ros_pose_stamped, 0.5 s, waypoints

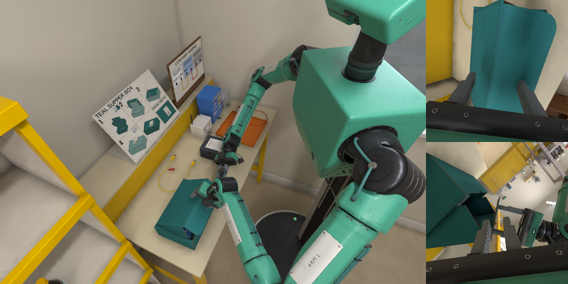R 429 -108 1014, 37 91 -17, -75 40 53, 21. L 521 16 1039, 49 -27 -83, -73 39 -56, 70. Base. Camera 446 530 1931, 0 -69 -73, -100 7 -6
right_pose: {position: {x: 0.4295, y: -0.1076, z: 1.0141}, orientation: {x: -0.233, y: 0.728, z: 0.494, w: 0.414}}
right_gripper: {position: 0.0212}
left_pose: {position: {x: 0.5207, y: 0.0165, z: 1.0386}, orientation: {x: -0.490, y: 0.821, z: -0.254, w: 0.147}}
left_gripper: {position: 0.0701}
base: {forward: 0.0000, left: 0.0000, turn_left: 0.000}

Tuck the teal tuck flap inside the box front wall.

right_pose: {position: {x: 0.4840, y: -0.1329, z: 0.9783}, orientation: {x: -0.242, y: 0.725, z: 0.500, w: 0.407}}
right_gripper: {position: 0.0159}
left_pose: {position: {x: 0.5211, y: 0.0162, z: 1.0379}, orientation: {x: -0.490, y: 0.820, z: -0.256, w: 0.147}}
base: {forward: -0.0001, left: 0.0000, turn_left: 0.000}
